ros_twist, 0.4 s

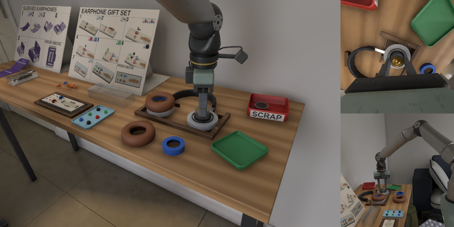R 523 -380 54, 0 0 -100, -91 -42 0, 38. Camera 29 -608 374, 70 48 -53, 53 -84 -6

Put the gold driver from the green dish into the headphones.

twist: {linear: {x: 0.003, y: -0.001, z: -0.026}, angular: {x: 0.00, y: 0.00, z: 0.00}}
gripper: {position: 0.028}
